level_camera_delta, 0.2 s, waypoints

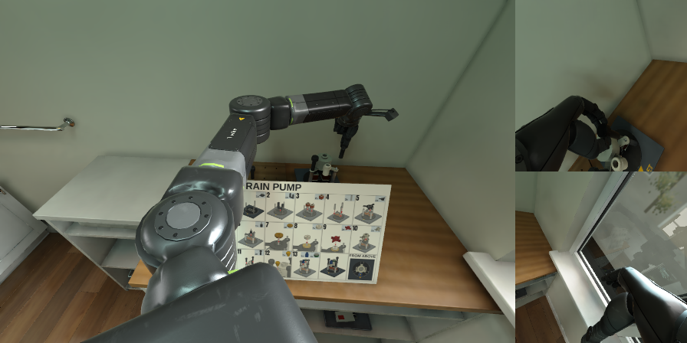R 497 178 -88, 0 100 0, 91 0 42, 96, tips 15 -12 123, 21 106 124, 4 106 125, -13 107 122, -28 104 102. L 323 417 638, -1 100 0, -40 0 -92, 19, tips 15 -29 124, 23 -63 125, 6 -62 125, -10 -43 56, -22 -41 51. Base. Head 65 41. Camera 1486, 0 65 76, 100 0 0

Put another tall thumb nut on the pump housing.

R499500501 L499535500500500499485t500487496i499505498m499508496r500500500l501500501 B500500500
